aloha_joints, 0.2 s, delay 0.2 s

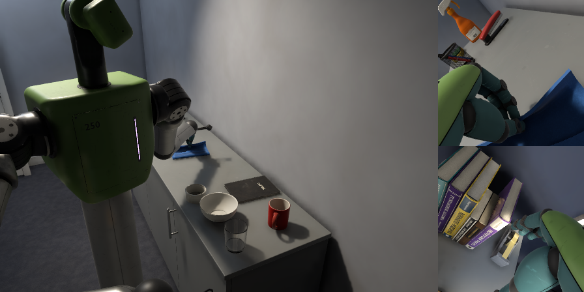R joints 54 34 -64 95 26 -84 73, 614 -177 898, 0 0 -100, 94 -35 0, 96, tips 15 -12 123, 21 106 124, 4 106 125, -13 107 122, -28 104 102. L joints -35 13 116 57 -9 -43 46, -450 687 765, -22 12 -97, 84 -48 -26, 0, tips 14 -30 127, 20 -40 112, 5 -39 108, -10 -34 63, -20 -35 59. Camera 846 -328 1552, -65 62 -44, 69 72 0
[-0.619, 0.227, 2.022, 0.998, -0.149, -0.753, 0.805, 0.00, 0.014, -0.030, 0.127, 0.020, -0.040, 0.112, 0.005, -0.039, 0.108, -0.010, -0.034, 0.063, -0.020, -0.035, 0.059, 0.944, 0.595, -1.126, 1.657, 0.451, -1.474, 1.280, 1.00, 0.015, -0.012, 0.123, 0.021, 0.106, 0.124, 0.004, 0.106, 0.125, -0.013, 0.107, 0.122, -0.028, 0.104, 0.102]

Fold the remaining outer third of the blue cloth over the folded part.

[-0.507, 0.088, 2.007, 1.336, -0.243, -0.854, 0.828, 0.00, 0.015, -0.039, 0.124, 0.020, -0.037, 0.109, 0.005, -0.038, 0.108, -0.010, -0.034, 0.063, -0.020, -0.035, 0.059, 0.944, 0.595, -1.125, 1.657, 0.451, -1.474, 1.280, 1.00, 0.015, -0.012, 0.123, 0.021, 0.106, 0.124, 0.004, 0.106, 0.125, -0.013, 0.107, 0.122, -0.028, 0.104, 0.102]
